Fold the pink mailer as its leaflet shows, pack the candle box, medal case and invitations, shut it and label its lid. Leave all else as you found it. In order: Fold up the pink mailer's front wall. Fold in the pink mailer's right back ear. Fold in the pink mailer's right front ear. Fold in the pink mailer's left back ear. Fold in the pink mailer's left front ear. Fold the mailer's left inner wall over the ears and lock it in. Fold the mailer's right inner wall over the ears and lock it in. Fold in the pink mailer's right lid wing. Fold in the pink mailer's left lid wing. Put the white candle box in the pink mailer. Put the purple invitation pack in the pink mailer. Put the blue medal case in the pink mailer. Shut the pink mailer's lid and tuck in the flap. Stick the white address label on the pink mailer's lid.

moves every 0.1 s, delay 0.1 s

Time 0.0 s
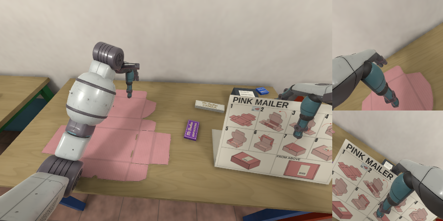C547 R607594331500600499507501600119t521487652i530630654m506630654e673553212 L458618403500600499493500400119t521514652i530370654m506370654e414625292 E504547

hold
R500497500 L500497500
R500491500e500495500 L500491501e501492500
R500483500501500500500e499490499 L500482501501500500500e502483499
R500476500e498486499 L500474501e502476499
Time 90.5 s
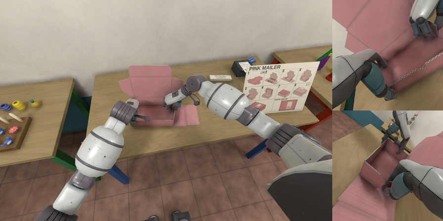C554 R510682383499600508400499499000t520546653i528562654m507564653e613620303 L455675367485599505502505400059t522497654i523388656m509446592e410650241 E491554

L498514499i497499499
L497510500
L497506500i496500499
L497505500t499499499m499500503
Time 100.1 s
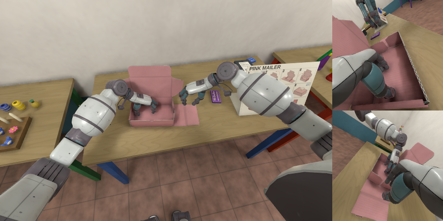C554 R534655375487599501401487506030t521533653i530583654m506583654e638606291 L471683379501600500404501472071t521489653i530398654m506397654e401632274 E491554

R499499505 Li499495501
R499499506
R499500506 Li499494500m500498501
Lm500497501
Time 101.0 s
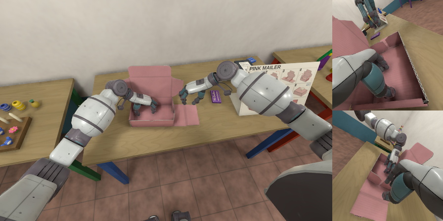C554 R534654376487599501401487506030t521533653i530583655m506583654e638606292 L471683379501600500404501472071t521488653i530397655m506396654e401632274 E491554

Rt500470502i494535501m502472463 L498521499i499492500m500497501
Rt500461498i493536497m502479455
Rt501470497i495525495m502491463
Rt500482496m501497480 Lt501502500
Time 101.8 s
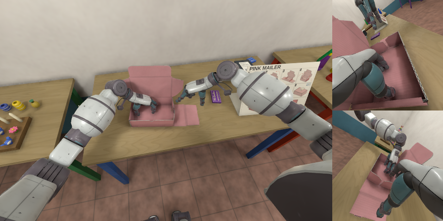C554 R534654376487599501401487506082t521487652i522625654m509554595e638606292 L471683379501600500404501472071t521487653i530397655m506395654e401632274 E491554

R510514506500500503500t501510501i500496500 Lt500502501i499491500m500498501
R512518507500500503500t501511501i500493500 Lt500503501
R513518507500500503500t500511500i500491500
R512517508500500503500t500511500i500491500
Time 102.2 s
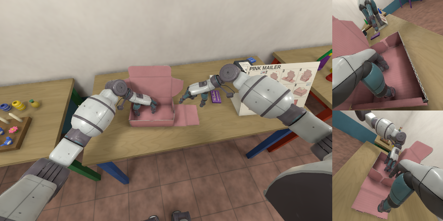C554 R538659378483599501402483506067t522499654i522618655m508555593e638607290 L471683379501600500404501472071t521487653i530397655m506395654e400632274 E491554

R512518507500500503500t500511500i500490500
R512519507500500502500t500509498i500490498 Lt500504500
R511519506500500502500t500510491i500489492
R509518507500500502500t502509486i501492491
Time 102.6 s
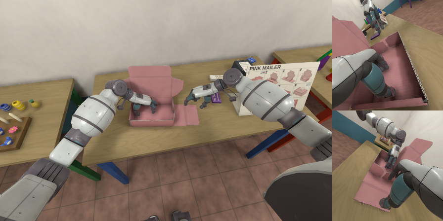C554 R543666380479598502402479506047t522512652i522604654m508555593e638609287 L471683379501600500404501472071t521487653i530397655m506396654e401632274 E491554

R507518505500500502500t500503494i501496492 Li500490499
R504519504t500500498i501498494
R501518503t501503495i502495491 Lt500504500m500498501
R499517503t500502496i500499498 Lt500501500m500498501
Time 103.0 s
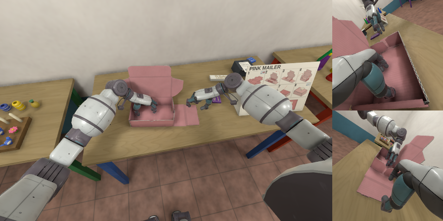C554 R545673381476597502403476506037t522518644i523597643m508555593e636612286 L471683379500600500404500472075t522489653i530390654m506397654e400632274 E491554

R498516503t500501497 Lt500496500i500503501m500500501
R498512502499500500500 L497520498499500500500t500491500i500507501m500502501
Lt500491500i500508501
Lt500490500i500509500m500503500
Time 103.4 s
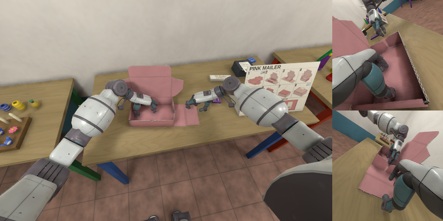C554 R545677381476597501403476506035t523520639i523596642m508555593e634615285 L471683379501600501404501472075t522489653i530390654m506397654e401632274 E491554

Lt500489500
hold
Lt500489500
R499503502 Lt500490500i500507500m500502500
R499504501 Lt500491500
R500504501 Lt500492500
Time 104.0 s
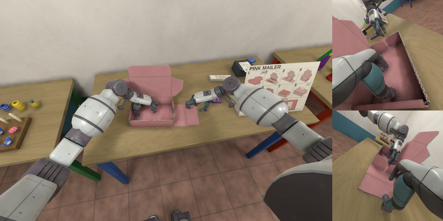C554 R544678381476597501403476506035t523520639i523596642m508555593e634615286 L471683379500600500404500472075t522489653i530390654m506397654e401632274 E491554

R500503501 Lm500501501
Li500506501
Lt500493500
R499504502
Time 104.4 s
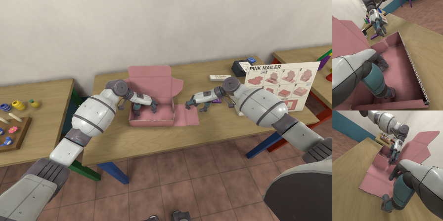C554 R545678380476597501403476506035t523520639i523596642m508555593e634615285 L471683379500600500404500472075t522489653i530390654m506397654e401632274 E491554

R498511502 Lt500493500
R498519502 Lt500492500i500507500
R499521502 Lt500491500m500502500
R499517502
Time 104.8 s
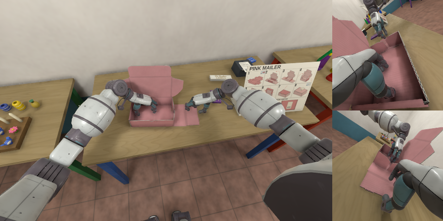C554 R544683380476597501403476506035t523520639i523596642m508555593e633616285 L471683379501600500404501472075t522489653i530390654m506397654e401632274 E491554

R499511502
Rt499499502 Lt500492500
hold
hold
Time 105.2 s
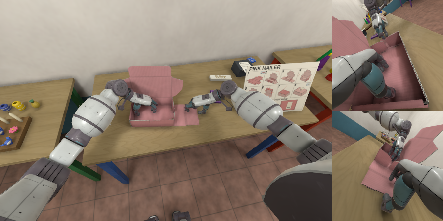C554 R544685381477597502403477506033t522522638i523596642m508555593e632618286 L471683379500600500404500472075t521489653i530390654m506397654e401632274 E491554

R493505501t500497502e499501501
R488504502e498501503 Lt500493500
R486504502t501497502e495503502
R488504502t501498502 Li500506501m500501501
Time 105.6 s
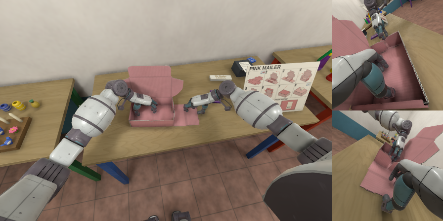C554 R542684381477597502403477506036t522519639i523596642m508555593e632617286 L471683379500600500404500472075t521489653i530390654m506397654e400632274 E491554

R490505501
Rt501502501
R493507501t502503500
Rt502504500 Lt501492500i500506500m500501500
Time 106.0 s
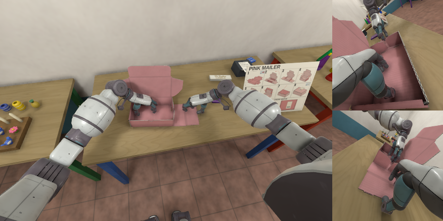C554 R541684381478598502403478506039t522516641i523596642m508555593e631617287 L471683379501600501404501472075t521489653i529390655m506397654e400632274 E491554

R494507501t502505499 Lt501491500i500507500
R496504501500500505500
R497499501500500509500t502506498
R498495501500500512500
R499491501500500513500t503506497 Lt501492500i500506500
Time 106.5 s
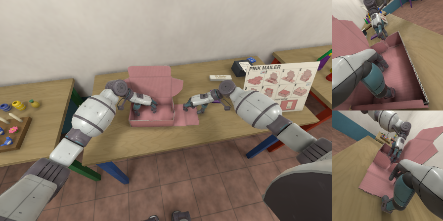C554 R541683381474597502404474506038t522517642i523596642m508555593e631617286 L471683379501600500404501472075t521489653i529390654m506397654e400632274 E491554

R498486501500500514500t502507497 Lt500493500
R497482501500500515500t502507497
R494478500500500514500t502507497
R491477500500500511500 Li500505501m500500501
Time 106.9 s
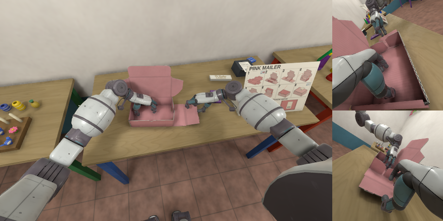C554 R542676381457590503410457505036t523519641i523596642m508555593e631620281 L471683379500600500404501472075t521489653i529391654m506397654e400632274 E491554

R492486500500500507500t501504498 Lt500494501
R495496501t501502499
Rt501501500 Lt500494500
Lt500491500i500507500m500502500
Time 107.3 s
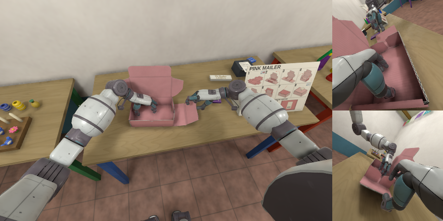C554 R540669380448585504415448505032t523523638i523596642m508555593e631621280 L471683379500600500404500472075t521489653i529390654m506397654e401632274 E491554

Rt501501501 Lt500489499i500509500
Rt501501501 Lt500489500m500502500
R496499502500500501500 Li500508500
R489486502500500503500e502499501 Lt500490500
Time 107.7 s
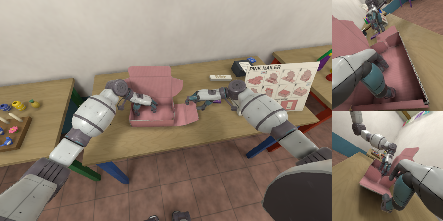C554 R540669380448585503415448505035t523520639i523596642m508555593e631622280 L471683379501600500404501472075t521489653i530390654m506397654e400632274 E491554

R482473501500500505500t501502500e502498502 Lt500491500i500507500
R475468501 Lt500492500i500506501m500501501
R469469501499500503500 Lt500493500
R464473501 Li500505501
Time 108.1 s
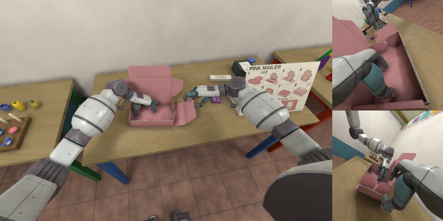C554 R534659380444583504417444505035t524520639i523596642m508555593e632620280 L471683379500600500404500472075t521489653i530390654m506397654e400632274 E491554

R461477501 Lm500501500
R459481502500500499500 Lt500492500i500506500
R457487501500500498500t500500501e489500517 Li500507500
R456492501500500497500e487500518 Lt500491500
